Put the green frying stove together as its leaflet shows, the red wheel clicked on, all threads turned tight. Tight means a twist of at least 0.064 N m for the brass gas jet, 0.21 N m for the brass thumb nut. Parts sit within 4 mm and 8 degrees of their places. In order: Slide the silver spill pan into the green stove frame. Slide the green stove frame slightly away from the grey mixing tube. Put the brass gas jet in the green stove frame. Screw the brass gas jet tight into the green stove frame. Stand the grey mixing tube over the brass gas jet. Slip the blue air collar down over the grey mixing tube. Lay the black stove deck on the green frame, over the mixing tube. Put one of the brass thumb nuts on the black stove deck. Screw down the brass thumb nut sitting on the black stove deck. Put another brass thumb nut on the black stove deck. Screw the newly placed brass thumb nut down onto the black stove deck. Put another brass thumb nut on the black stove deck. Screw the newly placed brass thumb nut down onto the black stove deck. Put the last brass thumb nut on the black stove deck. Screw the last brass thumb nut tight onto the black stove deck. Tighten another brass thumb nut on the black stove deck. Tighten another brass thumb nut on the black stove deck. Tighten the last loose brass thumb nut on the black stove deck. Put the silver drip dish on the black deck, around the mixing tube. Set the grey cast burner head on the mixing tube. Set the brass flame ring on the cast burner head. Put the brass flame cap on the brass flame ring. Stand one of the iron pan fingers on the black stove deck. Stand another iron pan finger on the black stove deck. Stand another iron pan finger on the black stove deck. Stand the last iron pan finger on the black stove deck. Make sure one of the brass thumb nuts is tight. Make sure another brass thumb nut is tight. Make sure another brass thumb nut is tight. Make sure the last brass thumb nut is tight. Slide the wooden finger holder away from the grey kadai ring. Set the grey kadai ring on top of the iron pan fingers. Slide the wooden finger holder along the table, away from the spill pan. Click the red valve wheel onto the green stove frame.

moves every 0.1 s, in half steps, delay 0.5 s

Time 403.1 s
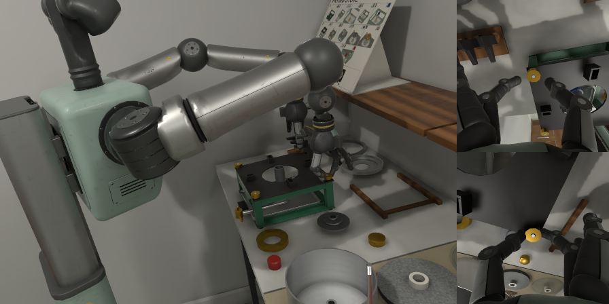C523 R554633491500600500584500554020t500481643i523585642m500518646r477579645e537538422 L543627546500600500496500400038t500529645i523397629m500473646r477400631e467536528

R496496498500504500500
R498496498500516500500
R498496500500530500500i500498501e500506504
R498496500500538500500
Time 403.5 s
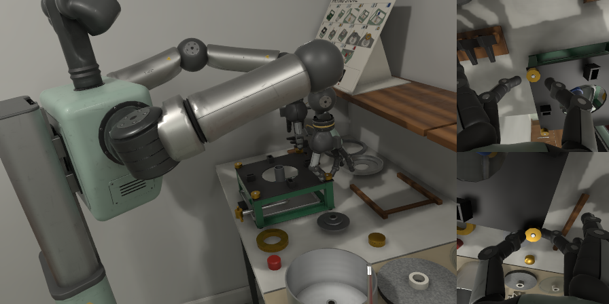C523 R554633491500600500586500551020t500481643i523582644m500518646r477578645e537538423 L543627546500600500496500400038t500529645i523397629m500473646r477400631e467536528

R498496498500538500500
R498496498500524500500
hold
hold
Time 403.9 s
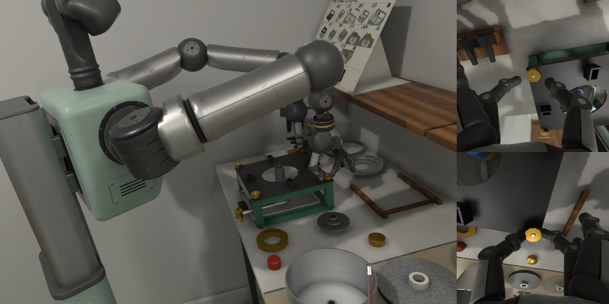C523 R554633491500600500591500541020t500481644i523579645m500518646r477578645e537539422 L543627546500600500496500400038t500529645i523397629m500473646r477400631e467536528

hold
hold
Rt500511496m500482493
Rt500501500m500499500
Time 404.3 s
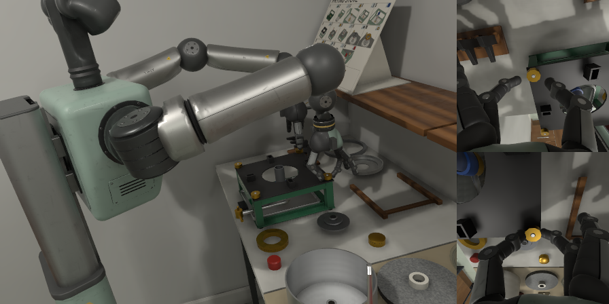C523 R554633491500600500597500524020t500480644i523578645m500518646r477578645e538540422 L543627546500600500496500400038t500529645i523397629m500473646r477400631e467536528

Rt500499500m500501500
hold
R496498500t500499499m500500499
R496498500500494500500m500500499
R496498500500458500500t500496500m500503500e495488510
R496498500500418500500t500496500m500504500
R496498502502400500500t500497500
R496498500502404500500i500509495r500509495e493480511
R498498500500442500500t500498501i500515491r500515491
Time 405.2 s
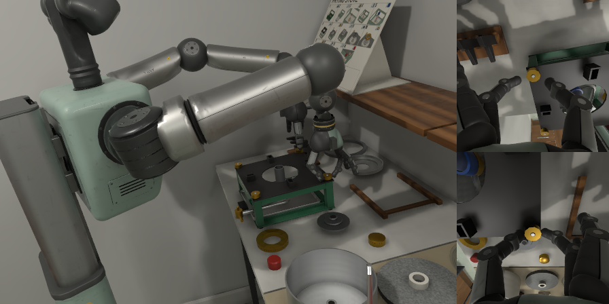C523 R554633491500600500597500525025t500478644i523578645m500521646r477578645e538540422 L543627546500600500496500400038t500529645i523397629m500473646r477400631e467536528

R498498500500480500500i500520488m500501501r500517490
Rt500498501i500516489r500516489
Ri500511492r500511492
Rt500501500i500506495m500499500r500508493
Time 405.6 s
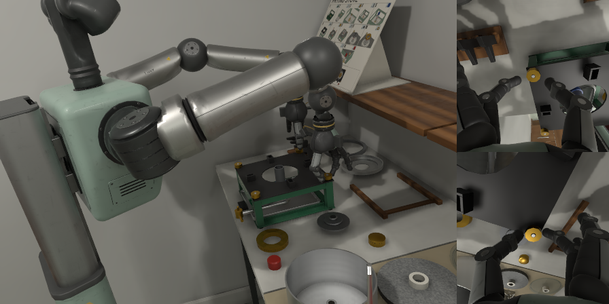C523 R554633491500600500566500575032t500475644i523578645m500524646r477578645e536535423 L543627546500600500496500400038t500529645i523397629m500473646r477400631e467536528

Rt500505500m500495500r500505496
Rt500508500m500492500
Rt500511500i500502498m500489500
Rt500503500m500498499
